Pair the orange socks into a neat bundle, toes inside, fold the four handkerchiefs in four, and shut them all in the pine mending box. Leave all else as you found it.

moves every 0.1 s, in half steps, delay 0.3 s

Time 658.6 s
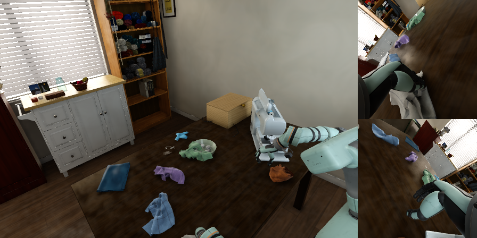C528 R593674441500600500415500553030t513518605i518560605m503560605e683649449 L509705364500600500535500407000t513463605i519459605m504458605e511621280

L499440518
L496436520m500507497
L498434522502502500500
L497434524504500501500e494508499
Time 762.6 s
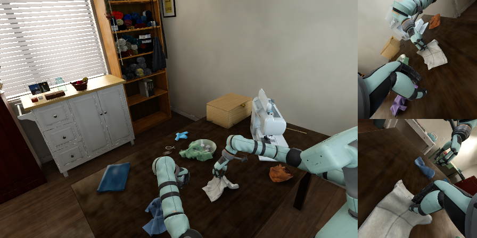C528 R539693441500600500407500465000t512530605i518542605m503543606e630667438 L493678417500600500440500420020t513477604i517444605m503445605e498656334

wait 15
R504496499
hold
hold
hold
hold
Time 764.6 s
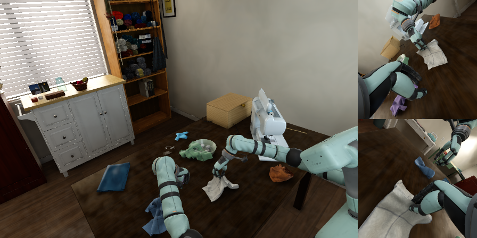C528 R539693441500600500406500465000t512530605i518542605m503543606e630667438 L493679417500600500440500420020t513477604i517444605m503445605e498656334

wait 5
R502484498502502500500
R502470498
R504462499500502500500
R504460499500504500500
R502456498500504502500
R502456498500504502500
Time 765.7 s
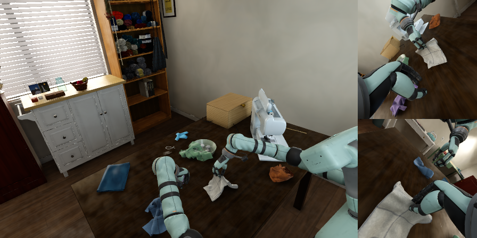C528 R539691441500600501406501465000t512530605i518542605m503543606e629665438 L493679417500600500440500420020t513477604i517444605m503445605e498656334

R504456499500504500500
R504458499500504500500
R502462498500504500500
R504468499
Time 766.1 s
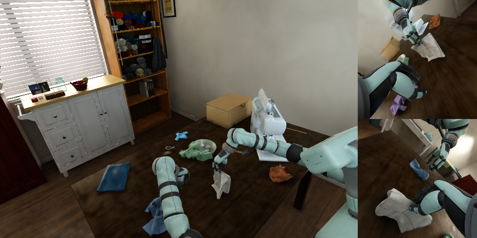C528 R539682441500600500405500468000t512530605i518542605m503543606e629660439 L493679417500600500440500420020t513477604i517444605m503445605e498656334

R504480499500502500500
hold
hold
R502496498
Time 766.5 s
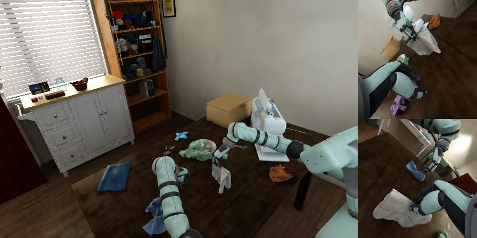C528 R539674441500600500404500471000t512530605i518542605m503543606e628655439 L493679417500600500440500420020t513477604i517444605m503445605e498656334

hold
hold
hold
hold
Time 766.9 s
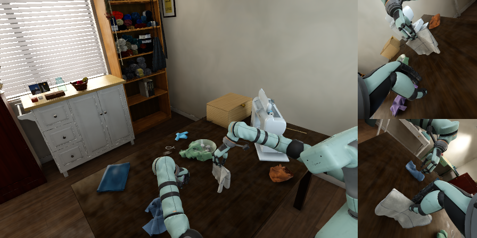C528 R539673441500600500404500471000t512530605i518542605m503543606e628655439 L493679417500600500440500420020t513477604i517444605m503445605e498656334

hold
hold
hold
hold
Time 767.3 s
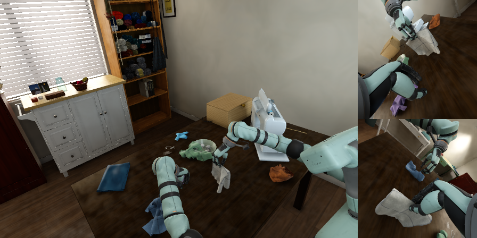C528 R539673441500600500404500471000t512530605i518542605m503543606e628655439 L493679417500600500440500420020t513477604i517444605m503445605e498656334

hold
hold
hold
hold
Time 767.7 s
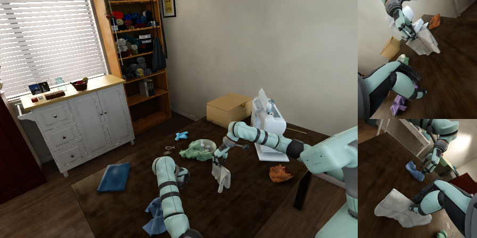C528 R539673441500600500404500471000t512530605i518542605m503543606e628655439 L493679417500600500440500420020t513477604i517444605m503445605e498656334

hold
hold
R506496499
R512496502500506502500
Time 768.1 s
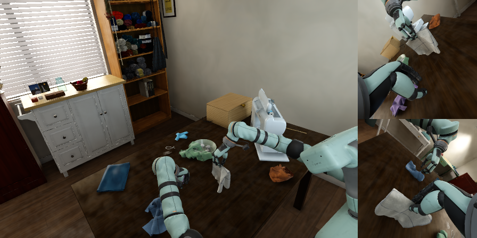C528 R539673441500600500404500471000t512530605i518542605m503543606e628655439 L493679417500600500440500420020t513477604i517444605m503445605e498656334

R520496504500510502500
R526498505500512502500
R527496505500514502500
R527496507500516502500
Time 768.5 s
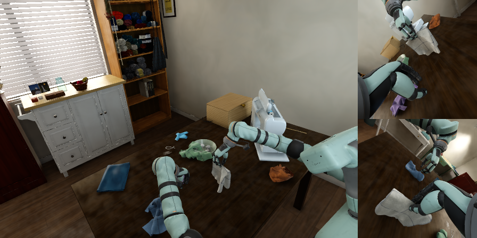C528 R540673441500600500404500473000t512530605i518542605m503543606e629655439 L493679417500600500440500420020t513477604i517444605m503445605e498656334

R527498507500516502500
R527496505500516502500
R527496507500516502500
R529498508500516502500
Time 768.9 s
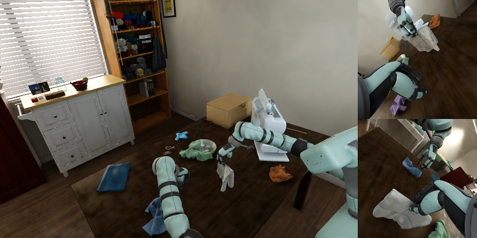C528 R545673442498600500401498484000t512530605i518542605m503543606e636657443 L493678417500600500440500420020t513477604i517444605m503445605e498656334

R531498508500518502500
R531496510500518502500
R531496510500518502500
R531496510500518502500
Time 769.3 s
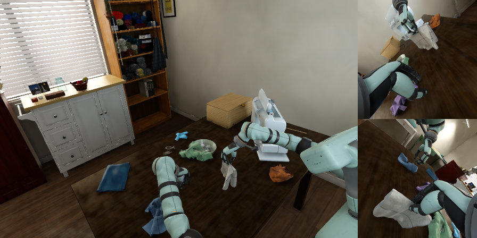C528 R551673444496600501400496496000t512530605i518542605m503543606e643657446 L493679417500600500440500420020t513477604i517444605m503445605e498656334

R530496512500520502500
R530498514500520502500
R532498512500520502500
R532496514502520502500
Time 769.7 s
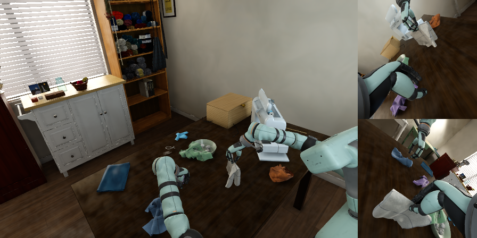C528 R557673446495600501401495511000t512530605i518542605m503543606e651657448 L493679417500600500440500420020t513477604i517444605m503445605e498656334

R531496516500522502500
R531496516500522502500
R531496516502522502500
R531498518502522502500
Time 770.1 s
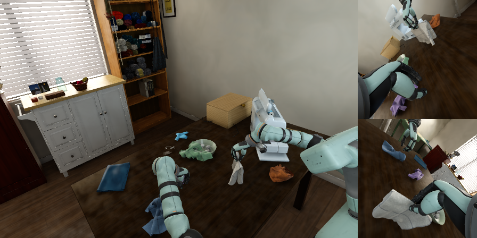C528 R563673450493600503404493526000t512530605i518542605m503543606e658657450 L493679417500600500440500420020t513477604i517444605m503445605e498656334

R533498519500522502500
R535498521502522502500
R534500523502522500500
R534502523502522500500
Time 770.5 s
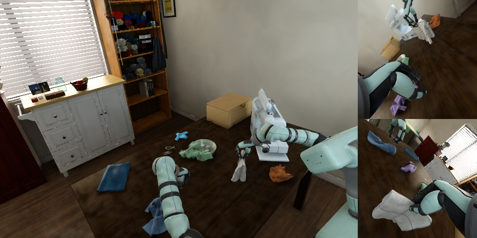C528 R570673454492600504410490542000t512530605i518542605m503543606e665656450 L493678417500600500440500420020t513477604i517444605m503445605e498656334

R534502523502522502500
R530504522502522502500
R528504522502522500500
R525504519502522500500
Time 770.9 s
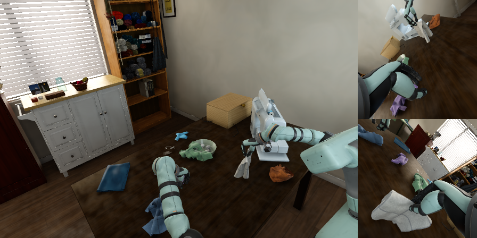C528 R577674459491599507419489557000t512530605i518542605m503543606e672654450 L493678417500600500440500420020t513477604i517444605m503445605e498656334

R521506518502522502500
R517508518500520502500
R509510518500516500500
R498518530500512498500
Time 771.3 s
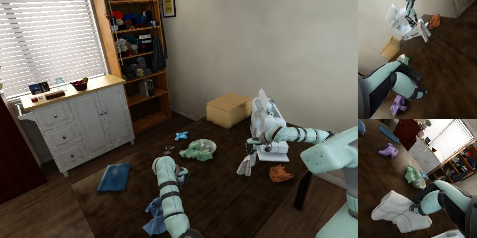C528 R583676464491599510430487570000t511530605i518542605m503543606e676654450 L493678417500600500440500420020t513477604i517444605m503445605e498656334

R488528542498510498500
R481534545496508497500
R477536546498508498500
R476534542496504497500
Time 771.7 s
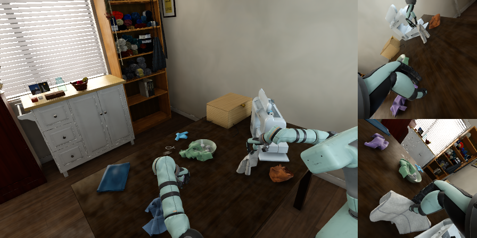C528 R585679470492599510439487578000t511530605i518542605m503543606e676655450 L493678417499600500440500420020t513477604i517444605m503445605e498656334

R477532536494500497500
R477532532494500497500
R478532530495500495500
R480530531495500495500
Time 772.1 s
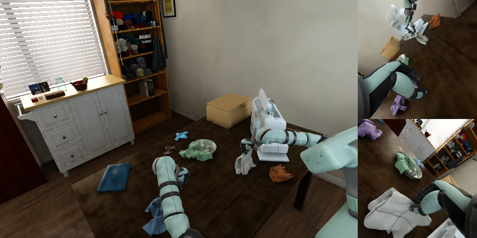C528 R580688480495600507443491582000t511530605i518542605m503543606e669659450 L493679417499600500440500420020t513477604i517444605m503445605e498656334

R480528529494500497500
R481526527494500497500
R483526527495500495500
R483526525493500495500
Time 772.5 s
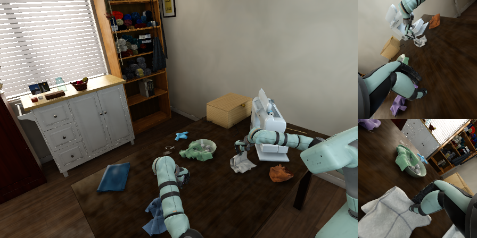C528 R575695488499600502443498582000t511530605i518542605m503543606e661663450 L493678417499600500440500420020t513477604i517444605m503445605e498656334

R483524525493500497500
R483522523494500497500
R486520520495498495500i499492497
R494510511
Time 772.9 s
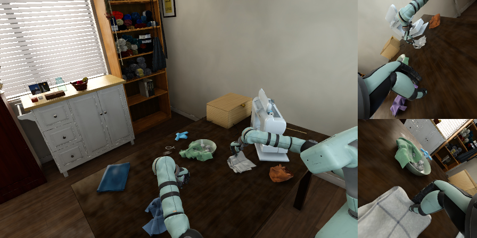C528 R571702494504600496443506582000t511530605i518542605m503543606e652664448 L493678417499600500440500420020t513477604i517444605m503445605e498656334

hold
Rt502514496i499492497m501495498
hold
hold
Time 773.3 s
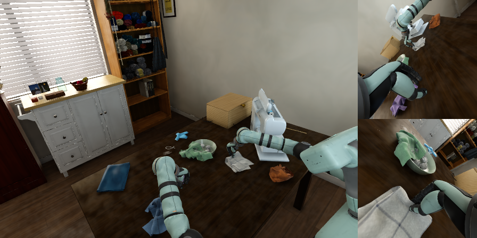C528 R568707498507599491443511581000t511529605i517541605m503543606e643664445 L493679417500600500440500420020t513477604i517444605m503445605e498656334

Rt503515495i500491496
R503496496
R503496494
hold
hold
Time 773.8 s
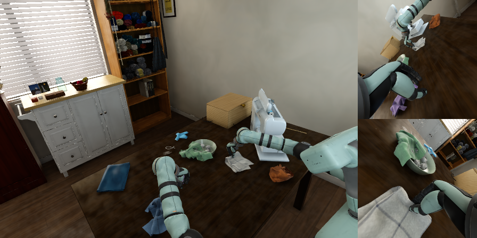C528 R568707498507599492443511582000t511529605i517541605m504543606e643664445 L493679417500600500440500420020t513477604i517444605m503445605e498656334

hold
R500500500498500500500
R498502502496500499500
R499502504496500497500
R499502504
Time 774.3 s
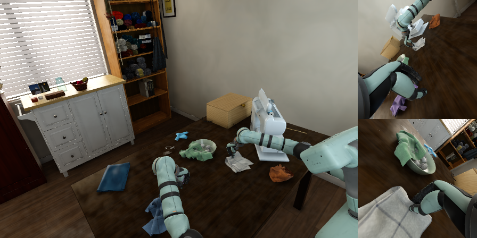C528 R568707498507599492443510582000t512530605i518541605m504543606e644664445 L493679417500600500440500420020t513477604i517444605m503445605e498656334

R502500500
R503498496500502500500
hold
R503496496500500500500
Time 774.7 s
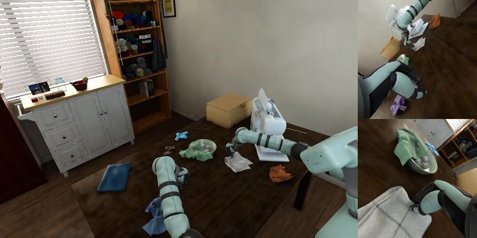C528 R567708500508599489443513581000t512530605i518541605m504543606e639664444 L493679417500600500440500420020t513477604i517444605m503445605e498656334

hold
hold
R505496497t502509497i499497499m500499498
Rt501500498i500507500m500507499
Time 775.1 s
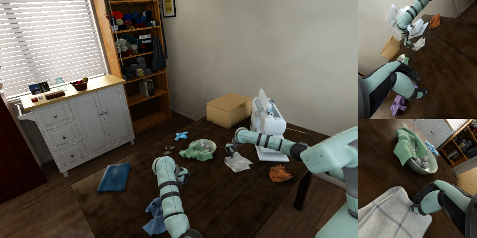C528 R567709500508599489444514582000t512530605i518541605m504543606e639664443 L493678417500600500440500420020t513477604i517444605m503445605e498656334

Rt501493499i500516501m500512499
Rt501491500i500514500m500513500
Ri500510500
Rm500503500
Rt500499500i500501500
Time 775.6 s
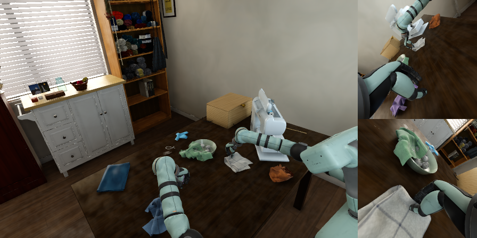C528 R567709500508599489444514581006t512529604i518547606m503549605e639664443 L493679417500600500440500420020t513477604i517444605m503445605e498656334

hold
R502496498
R502494500
R499492504
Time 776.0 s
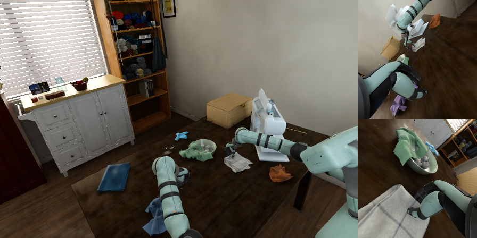C528 R567709500508599489444514581022t513522604i518557606m503557605e639664443 L493679417500600500440500420020t513477604i517444605m503445605e498656334

R497492507
R497488507
R497484506
R499480504
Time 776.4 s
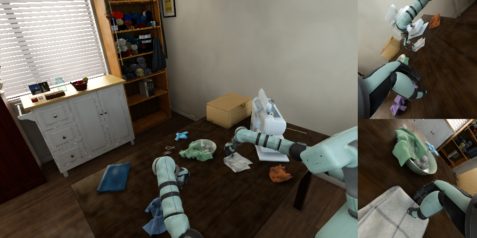C528 R566708501508599489444514581022t513522604i518557606m503557605e637663443 L493678417499600500440500420020t513477604i517444605m503445605e498656334

R500474502
R502480498
hold
hold
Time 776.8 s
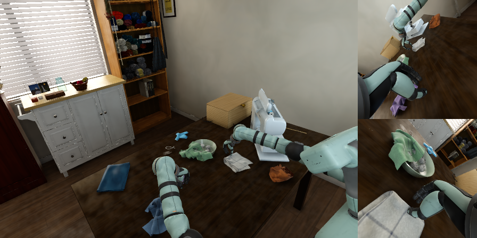C528 R565705503508599489444514581022t513522604i518557606m503557605e631659440 L493679417500600500440500420020t513477604i517444605m503445605e498656334

hold
hold
R507474487507498505500
R508452477512496511500
R510444467514494513500 L504494499500500500500
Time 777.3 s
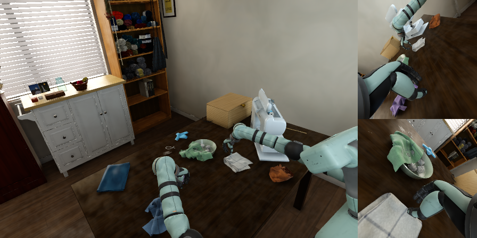C528 R564704504508599489444514581022t513522604i518557606m503557605e629657439 L493679417500600500440500420020t513477604i517444605m503445605e498656334

R508440461516492513500e561496524
R505440454514492513500
R502440447510492510500
R499444443510490510500
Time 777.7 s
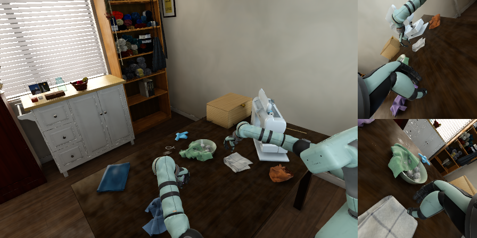C528 R565694499501600499440501580022t513522604i518557606m503557605e642660445 L493678417500600500440500420020t513477604i517444605m503445605e498656334

R497448440510490510500 L502498498
R497454440509492508500
R496462446507494507500
R498478467
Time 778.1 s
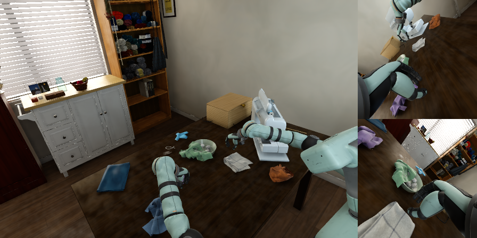C528 R564682488492599509435488575022t513522604i518557606m503557605e653657449 L493678417500600500440500420020t513477604i517444605m503445605e499656334

hold
hold
hold
L487494491500490500500
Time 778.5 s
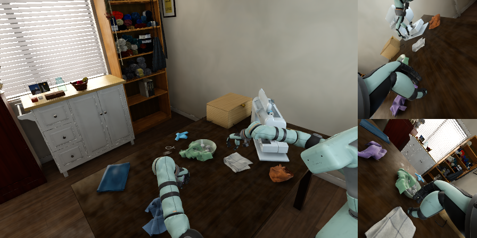C528 R563676479488598513434482573022t513522604i518557606m503557605e656656449 L493678417500600500440500420020t513477604i517444605m503445605e498656334

L471494482500480500500
L463496479500474500500
L458496477500470500500
L456496475500468500500
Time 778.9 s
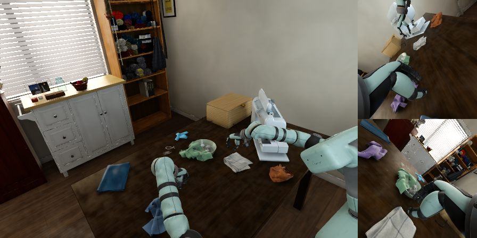C528 R563676479488598513434483573022t513522604i518557606m503557605e656656449 L490678416500600500444500417020t513477604i517444605m503445605e498655333

L452494474500466500500
L450494472500464500500
L452494472500464500500
L456494475500468502500
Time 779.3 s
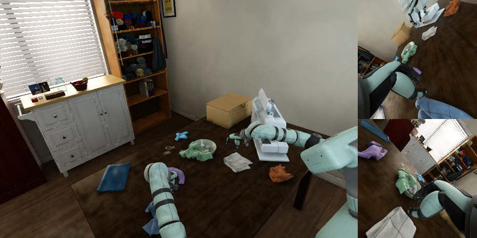C528 R563676479488598513434483573022t513522604i518557606m503557605e656656449 L480678411500600500465500406020t513477604i517444605m503445605e497655326

L458496477500470502500
L461496478500472500500
L469494482500476500500
R502496498 L483494491
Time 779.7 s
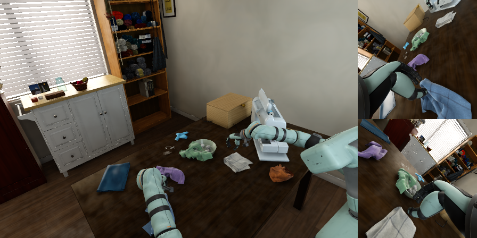C528 R563676479488598513434483573022t513522604i518557606m503557605e656656449 L469678406500600500490500400020t513477604i517444605m503445605e496653320

L497496495500496502500
hold
hold
hold
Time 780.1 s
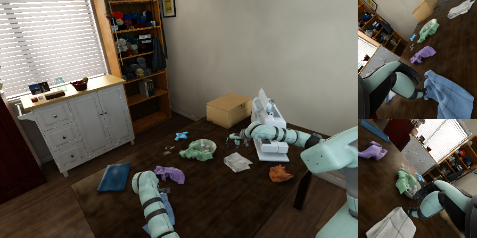C528 R563676479488598513434483573022t513522604i518557606m503557605e656656449 L463678403501600500504500400020t513477604i517444605m503445605e495652318

hold
L504496501
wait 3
L489498494502490500500
L472502488504480501500
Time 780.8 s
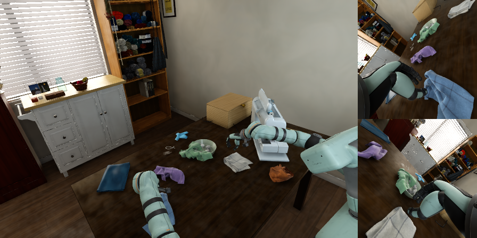C528 R563676479488598513434483573022t513522604i518557606m503557605e656656449 L463678403500600500504500400020t513477604i517444605m503445605e495652318

L460504486504476501500
L456504483504472503500
L454504483506468503500
L452504483506468503500
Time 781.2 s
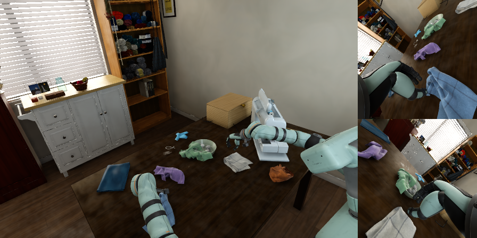C528 R563676479488598513434483573022t513522604i518557606m503557605e656656449 L458678402500600502514502401020t513477604i517444605m503445605e495652316

L452502483506470503500
L454502483506470503500
L460504486504474503500
L468502488502478502500
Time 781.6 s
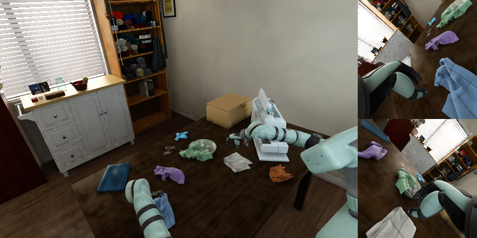C528 R563676479488598513434483573022t513522604i518557606m503557605e656656449 L447680399498600505537505407020t513477604i517444605m503445605e495652315

L483498493502488502500
L498496498502496502500
hold
L504496499
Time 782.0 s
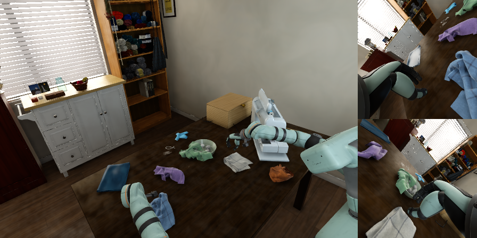C528 R563676479488598513434483573022t513522604i518557606m503557605e656656449 L438682396497600507553508416020t513477604i517444605m503445605e495653315

hold
L505496497500494500500
L507496493498488500500
L508498491498486500500
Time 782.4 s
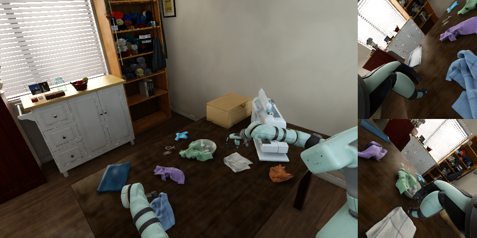C528 R563676479488598513434483573022t513522604i518557606m503557605e656656449 L438682396496600508554509416020t513477604i517444605m503445605e495653315

L509500494500484498500
L509500494498482498500
L507502493498482498500
L507504493498482498500
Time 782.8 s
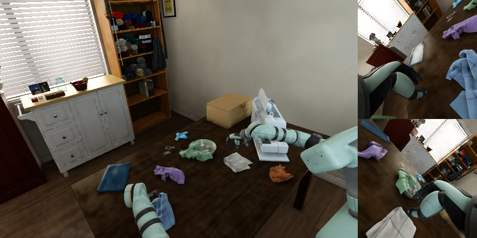C528 R563676479488598513434483573022t513522604i518557606m503557605e656656449 L439682395496600506561508421020t513477604i517444605m503445605e495652313

L510508492498480500500
L508508491498480500500
L507510493498480498500
L509514496498478498500
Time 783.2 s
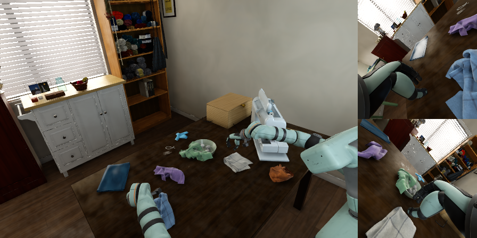C528 R563676479488598513434483573022t513522604i518557606m503557605e656656449 L440684394497600505572506431020t513477604i517444605m503445605e495651312

L507516495498478498500
L507516495498478500500e500500512
L505518495498478500500
L505520495498478498500
